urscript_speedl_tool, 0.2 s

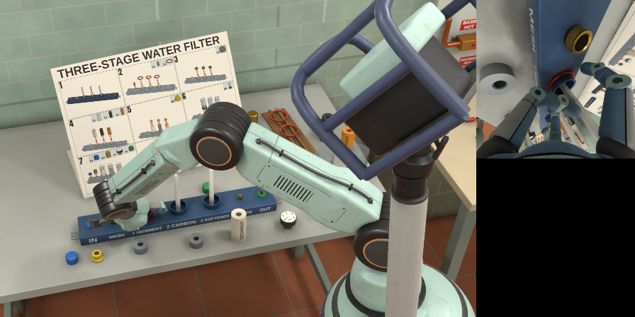R -242 1229 1184, 12 82 56, 16 -57 80, 73, tips 0 29 102, 45 26 147, -45 26 147. Base. Camera 1266, 0 65 76, 100 -1 0

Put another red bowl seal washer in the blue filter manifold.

speedl(in_tool([0.000, 0.029, -0.041, 0.00, 0.03, -0.04]), a=5)
rq_move(124)
set_thumb([0.000, 0.000, 0.000])
set_index([0.000, 0.000, 0.000])
set_middle([0.000, 0.000, 0.000])
set_base([0.000, 0.000, 0.00])
